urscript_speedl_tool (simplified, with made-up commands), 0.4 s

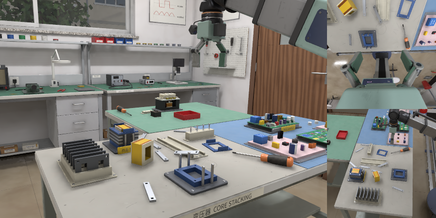R 144 27 838, 0 100 0, 85 0 53, 96. Base. Camera 343, 0 19 98, 100 -2 0

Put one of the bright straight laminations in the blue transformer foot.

speedl(in_tool([0.000, 0.000, 0.000, 0.00, 0.00, 0.00]), a=5)
rq_move(0)
set_base([0.000, 0.104, -0.002])
